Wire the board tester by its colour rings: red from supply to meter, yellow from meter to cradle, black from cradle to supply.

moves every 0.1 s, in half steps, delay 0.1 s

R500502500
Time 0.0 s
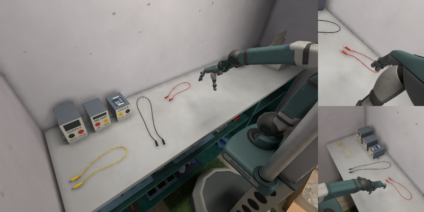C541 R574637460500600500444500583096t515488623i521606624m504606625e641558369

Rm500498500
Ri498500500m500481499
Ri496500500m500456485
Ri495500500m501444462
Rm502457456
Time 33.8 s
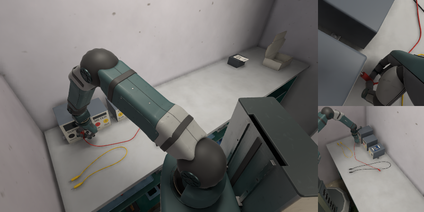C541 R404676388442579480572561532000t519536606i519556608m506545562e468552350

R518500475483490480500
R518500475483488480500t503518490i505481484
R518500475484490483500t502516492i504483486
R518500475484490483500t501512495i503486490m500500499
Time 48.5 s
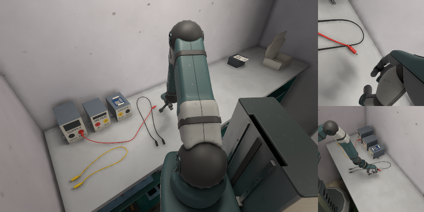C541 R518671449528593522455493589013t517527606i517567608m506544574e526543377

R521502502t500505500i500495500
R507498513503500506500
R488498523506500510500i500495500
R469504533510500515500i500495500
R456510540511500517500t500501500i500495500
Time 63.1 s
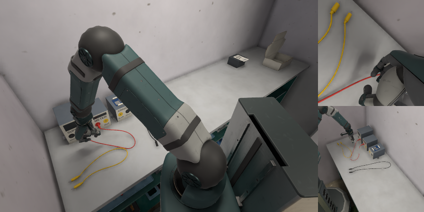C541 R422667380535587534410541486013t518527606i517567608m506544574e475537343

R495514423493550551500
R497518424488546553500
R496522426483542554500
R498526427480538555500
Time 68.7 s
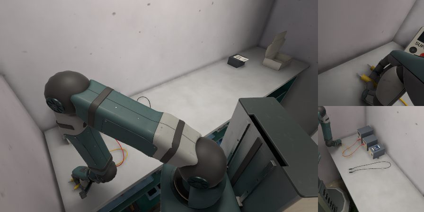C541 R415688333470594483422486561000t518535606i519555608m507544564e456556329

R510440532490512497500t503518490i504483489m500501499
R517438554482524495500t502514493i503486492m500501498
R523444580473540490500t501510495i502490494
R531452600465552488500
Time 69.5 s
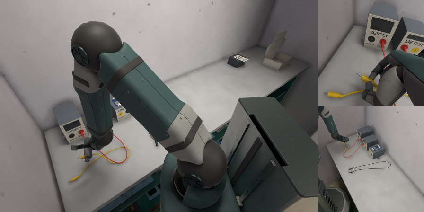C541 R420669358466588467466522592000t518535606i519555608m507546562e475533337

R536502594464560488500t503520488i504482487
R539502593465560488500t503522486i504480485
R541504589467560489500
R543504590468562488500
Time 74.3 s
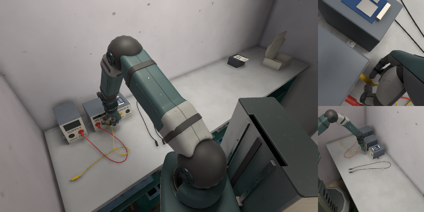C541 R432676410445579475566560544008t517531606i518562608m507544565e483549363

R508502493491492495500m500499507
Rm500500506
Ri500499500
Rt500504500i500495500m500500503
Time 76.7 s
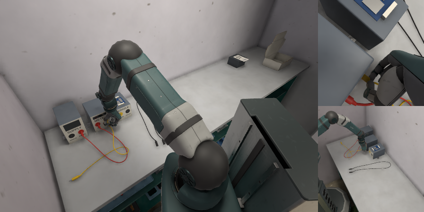C541 R432677410449580470567560544000t516539606i519553608m507544563e482552365

R479498536
R476498537
hold
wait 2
R476496537
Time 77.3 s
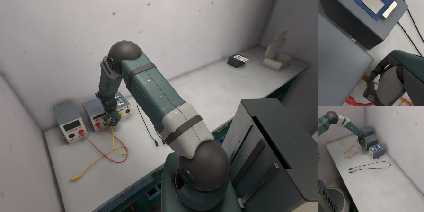C541 R432677410449580470567560544000t516539606i519553608m507545563e482552365

R472494535502498505500
hold
R474494536
R478494538
hold
R478496538
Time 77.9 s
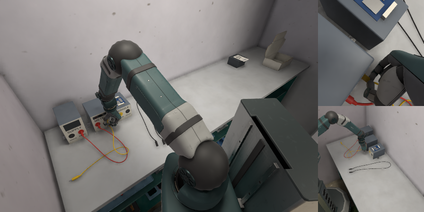C541 R432677410448580470567560544000t516539606i519553609m507545563e482552365

R478498538
R478500538
R476500537
R475500534
R473500533
R473498533
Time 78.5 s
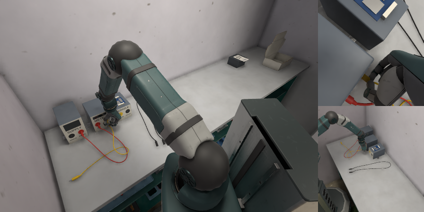C541 R432677410448580470567560544000t516539606i519553609m507545563e482552365

hold
R476498537
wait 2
R476496537
R478496538
R476494537
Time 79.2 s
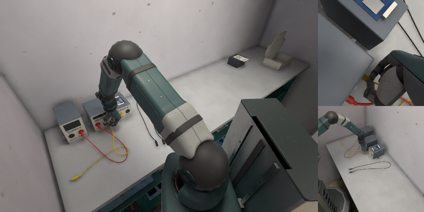C541 R431676410448580471567560544000t516539606i519553609m507545563e482552365

hold
R477498531
hold
R476496528
hold
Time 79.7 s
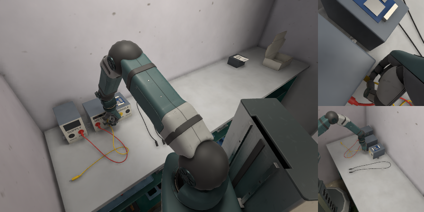C541 R431676410448580470567560544000t516539606i519553609m507545563e482552365

R477496531
hold
R479494532
R480494533
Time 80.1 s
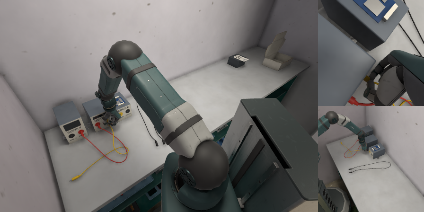C541 R431676410449580470567560544000t516539606i519554609m507545563e482552365

hold
R480494533
hold
R479494532
hold
R478494529
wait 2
R483494523501498503500
R490494515499500502500
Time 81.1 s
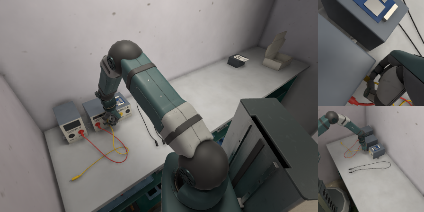C541 R431676410449580470567560544000t516539606i519554609m507545563e482552364

R493494510t504514490i504485488m500500502
R497494505t502501498i501499496m500500506
Rt501491501i499510499
R497498505t501488502i499512500m499499508
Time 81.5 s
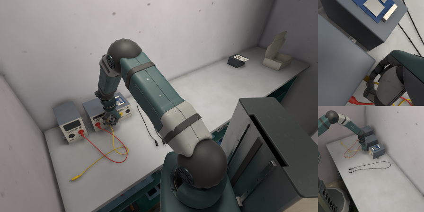C541 R431675410449580470568560543000t517539606i519554608m507544565e482551364

Rt501487503i499511500
Rt500495500i499506500m500500505
R505498498i500501500m500500502
R514482496499502502500i500499500
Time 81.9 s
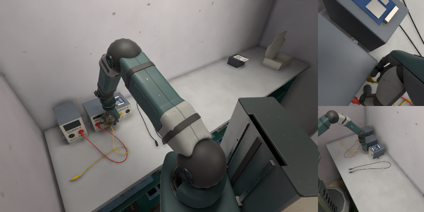C541 R430675411448580470567560544013t518527608i518567608m506543573e482551364

R523464490t500499499i499500500
R530456477i500501500
R530458461500494504500t500499500i500501500
R510480442511474510500
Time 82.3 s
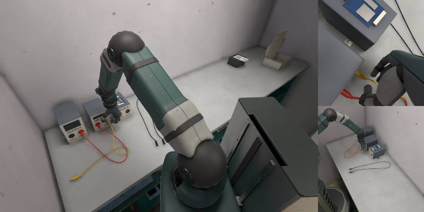C541 R435667407448580471567560544013t517527606i517567608m506543574e486541360

R488502428518456517500
R477514424525446518500
R477512431526444518500
R480508440529444518500
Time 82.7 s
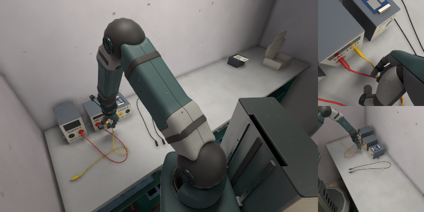C541 R431667392450580467542556571013t517527606i517567608m506543574e484535352

R480504444530446516500
R481502447533446515500
R482502448535446516500
R483504446535448514500
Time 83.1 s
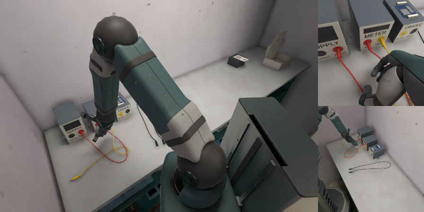C541 R425668378455583467503538592013t517527606i517567608m506543574e481533346

R484508444535450514500
R483514441537450515500
R482522436540450514500
R481530433538452513500
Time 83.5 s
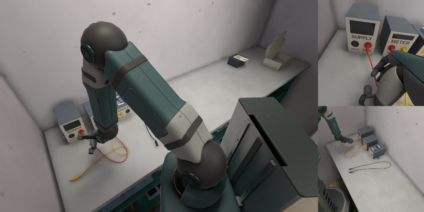C541 R421670364458587475465510593013t517527606i517567608m506543574e473538341

R483534434536456512500
R484534444532464512500
R490530459524472510500
R498518478512484507500
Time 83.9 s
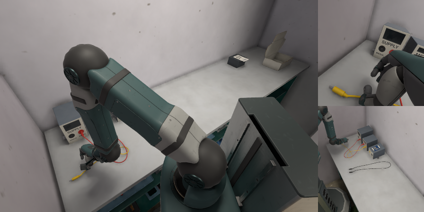C541 R416677351457589485439484577013t517527606i517567608m506543574e463549337

R502506496
hold
hold
hold
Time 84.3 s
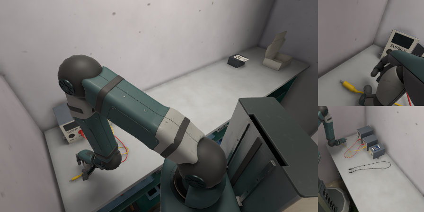C541 R415678348456589486436480574013t517527606i517567608m506543574e462550337

hold
R508502511
R507502513
R508502515500500500500
R506502514
hold
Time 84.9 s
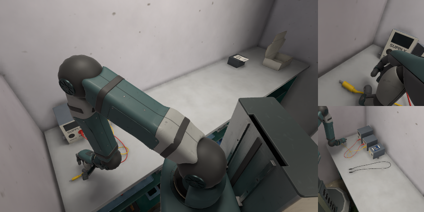C541 R415679349456589487436480574013t517527606i517567608m506543574e462550337

hold
R505502507498500499500t500501500i500499500
R496508495496496491500t500505500i500495500
R483514484491492482500
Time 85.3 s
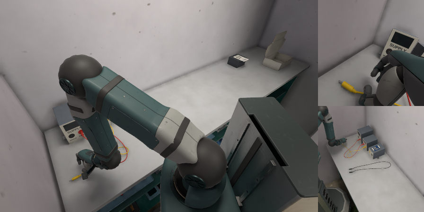C541 R414679348459590485435482574011t517528606i517566608m506543574e462550336

R478520477490490477500i500495500
R479522480489492478500i501495500
R488524489494494486500t500501500i501495500
R498524499497496494500t500495500i500505500
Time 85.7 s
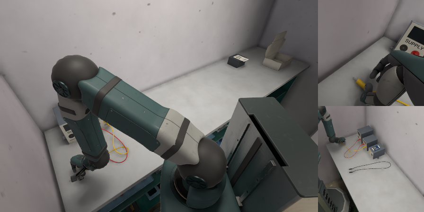C541 R410683342473594478430496571005t517532606i518561608m506543574e461548332

R504516505i499507500
R505508507
R505506507
R505508507
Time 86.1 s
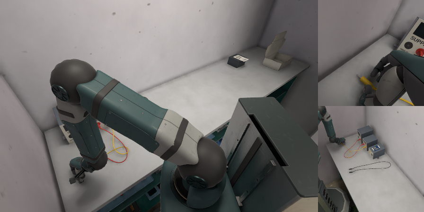C541 R409686342475594477429498570013t517527606i517567608m506543574e459551332

R505508507
R507508508t500505500i500495500
R507510508
R505512507i501495500
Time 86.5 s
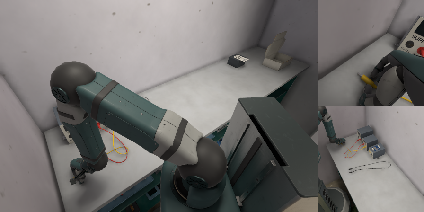C541 R410688342474594477429498570008t518530607i518564608m506543574e459552332

Ri501494500
R504504509t500501500
R504504509t500501500i500494499
Rt500503500i501494499
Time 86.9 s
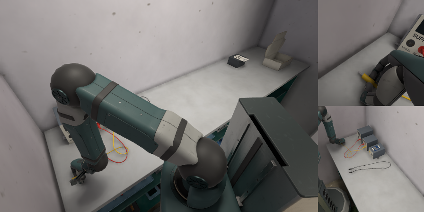C541 R409689341475594477429498570003t518532606i518558608m506543574e458553332

Rt500501500i500499499
Rt500504498i501496497m500500499
Rt501509495i502491494m500500497
Rt501513493i502487492
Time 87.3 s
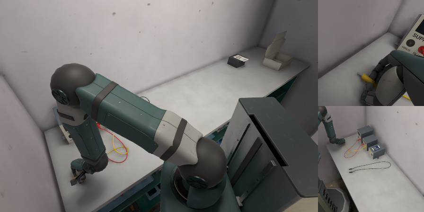C541 R409689341475594477429498570000t518534605i519556607m506543573e458553332

Rt501510495i502490494m500500497
Rt501506498i500492497m500500497
Rt501504499i498494498m500500497
Rm500500497
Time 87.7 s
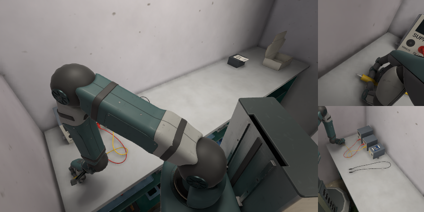C541 R409689342474594477429498570000t518535605i520556608m506543569e458553332

Rt501506498i500492496m500500497
Rt501508497i501491495m500500497
R507490508t502513493i502487491m500500497
R508466511t503518490i504482488m500501498
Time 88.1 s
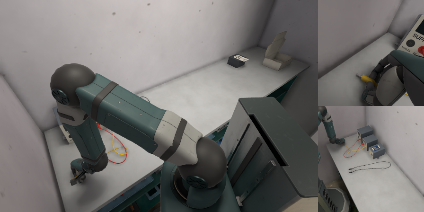C541 R409688342474594477429498570000t518535606i519555608m506543565e459552332

R514446521496506498500i504483488m500501498
R524440535492514498500t502513493i502486491m500501498
R539444559485526494500t502509495i502490494m500501498
R555450584478540491500t502508496i502491495
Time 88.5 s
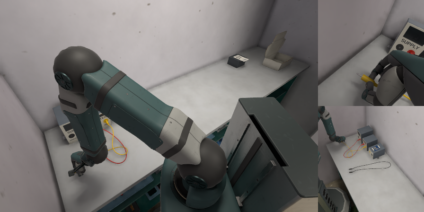C541 R412677346474593476434501576000t518535605i519555608m506545563e464544332

R568458599472550490500t502510495i502490494
R572470604469556490500t502512494i502488493
R569482604469558490500t502514492i501486490
R567492604467558489500t503517491i501484489
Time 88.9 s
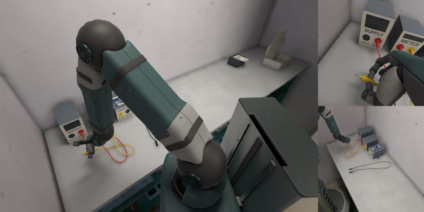C541 R425669365469589467473525593000t518535606i520555608m506545562e479532341

R571500601467560489500t503518489i503483488
R574502596469560490500t503520487i504481486
R578504593471560491500
R579504589471560491500
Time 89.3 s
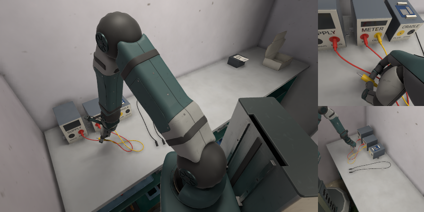C541 R437668383459584463518547587000t518535605i519555608m506545562e486532350

R582504589472560492500t503520488
R585508592473560490500
R582512593475558491500
R577516590479554493500
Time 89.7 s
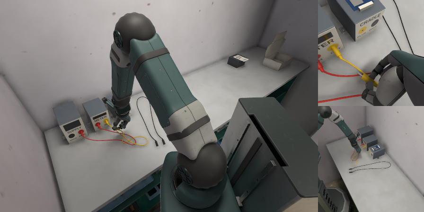C541 R452670401450581468556558560000t518536605i519555608m506545562e494535360

R558524574484542496500
R530536550491524500500
R508534527
R502520510499502502500
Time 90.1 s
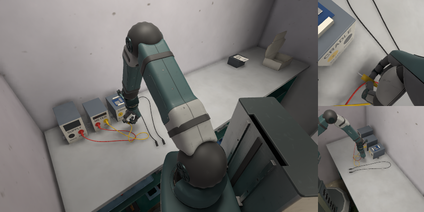C541 R459675412447580474569559543000t518536605i519555608m506545562e496541367

Rt503518489i504482488
Rt502514492i503486491
Rt502510495i502489494m500501499
Rt502508496i502491495m500500499
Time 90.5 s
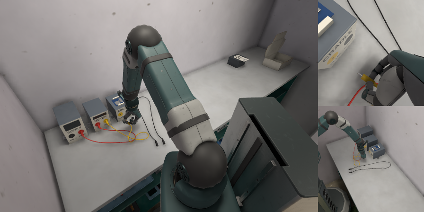C541 R458676413447581474569559542000t518535605i519555608m506545562e496544368

hold
R504500497m500500501
R503500495
R503502495
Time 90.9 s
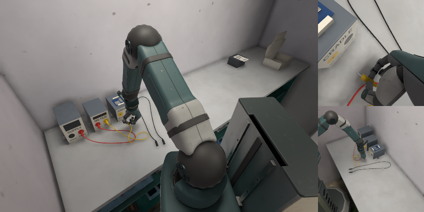C541 R458676412447580474569559542001t519535606i520555608m506546562e496543368

hold
hold
R491502520505500507500
R480502537511502510500
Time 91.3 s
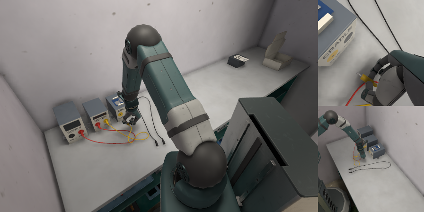C541 R458676412446580474568559543001t519535606i520555608m506546562e496543368

R479502541512502511500
R482502538512502511500m500499500
R494502524
R505502512502500505500
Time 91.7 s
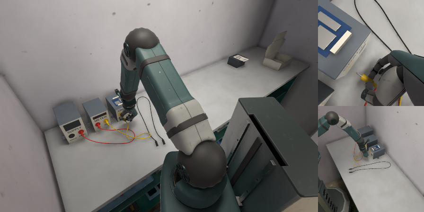C541 R452676421442579483566559547000t519535606i520555608m506545562e494546369

hold
hold
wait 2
R511500506
R512500507
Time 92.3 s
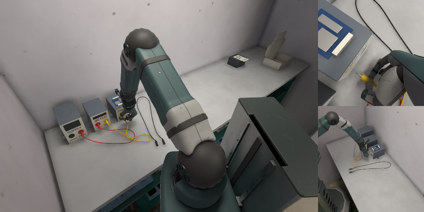C541 R452677421441579483566559548000t519535606i520555608m506545562e494546369

R513502505
R512502504
hold
hold
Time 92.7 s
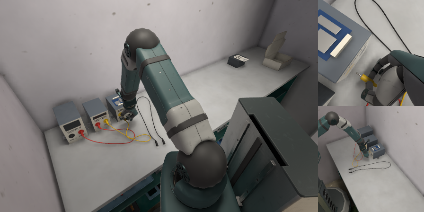C541 R453676421441579483566559548000t519535606i520555608m506545562e495546369

R504500509
R498500512
R498500512
R500500513
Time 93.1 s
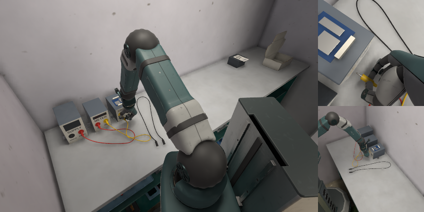C541 R451676422441579483566559548000t519535606i520555608m506545562e494546369

R501500514496502503500
R502502513
R502502513498502504500
R501502512498502504500
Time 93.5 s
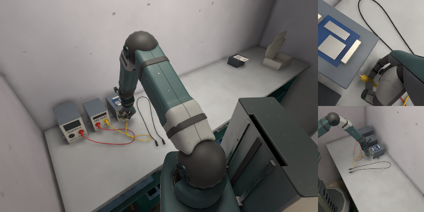C541 R449676425441579484566559546000t518535606i520555608m506545562e493548370

Rt503510495i501490493
Rt503512494i501488492
Rt503514492i501485489
Rt502516491i499483487
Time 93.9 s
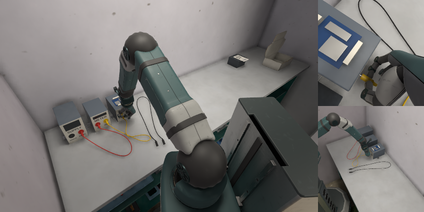C541 R449676425441579484567559545000t519535606i520555608m506545562e493549370

Rt503518489i502483487
Rt503520488i504482487
Rt503515492i503487491
Rt501504498i501496498
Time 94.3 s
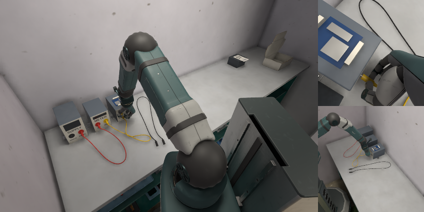C541 R449676425441579484567559546000t519535606i519555608m506545562e493549370

Rt500498500i500501500
Rt500496501i499503500
R510502503497500501500t500495500i499503499
R511500497492496498500t500497500
